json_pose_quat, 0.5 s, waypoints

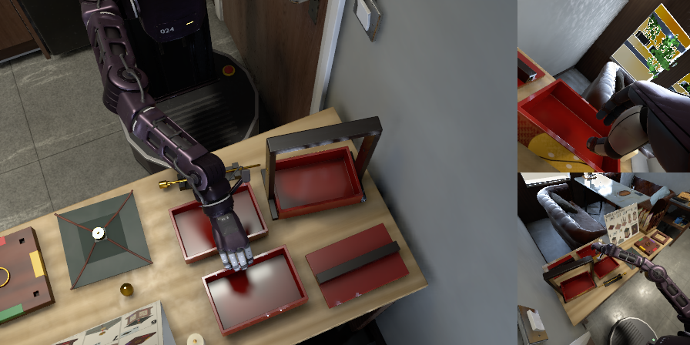R 768 -74 115, 33 1 -94, 94 2 34, 25, tips 12 21 105, 18 58 106, 3 58 105, -10 59 102, -23 61 92. Base. Camera 1064 -157 1301, -36 14 -92, 38 92 0
{"arm": {"position": [0.768, -0.074, 0.115], "rotation": [0.118, 0.689, 0.704, 0.122], "gripper": 0.025, "thumb": [0.012, 0.021, 0.105], "index": [0.018, 0.058, 0.106], "middle": [0.003, 0.058, 0.105], "ring": [-0.010, 0.059, 0.102], "little": [-0.023, 0.061, 0.092]}, "base": [0.000, 0.000, 0.000]}

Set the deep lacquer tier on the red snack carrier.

{"arm": {"position": [0.768, -0.074, 0.081], "rotation": [0.115, 0.690, 0.704, 0.119], "thumb": [0.013, 0.021, 0.105], "index": [0.018, 0.058, 0.105], "little": [-0.023, 0.060, 0.092]}}
